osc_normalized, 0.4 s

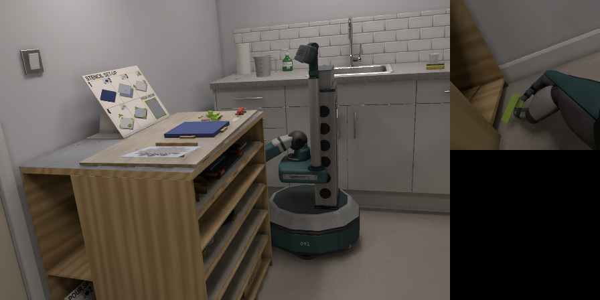R 626 249 52, 42 76 -49, 88 -48 0, 9, tips 15 28 124, 15 61 125, 6 44 64. Base. Camera -269 2196 1227, 32 -91 -28, -95 -30 -9

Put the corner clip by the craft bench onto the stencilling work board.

[-0.022, -0.211, 0.496, -0.259, 0.056, 0.026, 1.00, 0.000, 0.000, 0.000, 0.000, 0.000, 0.000, 0.000, 0.000, 0.000, 0.000, 0.000, 0.000]
